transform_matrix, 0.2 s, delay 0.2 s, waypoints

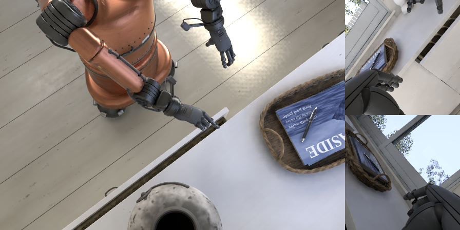R 662 -38 98, 46 25 -85, 75 40 52, 59, tips 13 -9 103, 13 88 104, 6 37 62, -8 34 55. L 499 152 97, 0 0 -100, -100 0 0, 81, tips 13 10 103, 18 -89 104, 3 -89 105, -11 -90 102. Camera 835 -300 1114, -24 19 -95, 61 79 0
right matrix: -0.471 0.753 0.460 0.662 0.882 0.401 0.247 -0.038 0.001 0.522 -0.853 0.098; gripper: 0.059; thumb: 0.013 -0.009 0.103; index: 0.013 0.088 0.104; middle: 0.006 0.037 0.062; ring: -0.008 0.034 0.055
left matrix: 0.000 -1.000 -0.001 0.499 -1.000 0.000 0.000 0.152 0.000 0.001 -1.000 0.097; gripper: 0.081; thumb: 0.013 0.010 0.103; index: 0.018 -0.089 0.104; middle: 0.003 -0.089 0.105; ring: -0.011 -0.090 0.102

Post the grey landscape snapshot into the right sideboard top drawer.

right matrix: -0.327 0.829 0.454 0.620 0.945 0.286 0.159 -0.044 0.002 0.481 -0.877 0.142; gripper: 0.060; thumb: 0.013 -0.010 0.104
left matrix: -0.001 -1.000 0.000 0.499 -1.000 0.001 0.000 0.152 0.000 0.000 -1.000 0.098
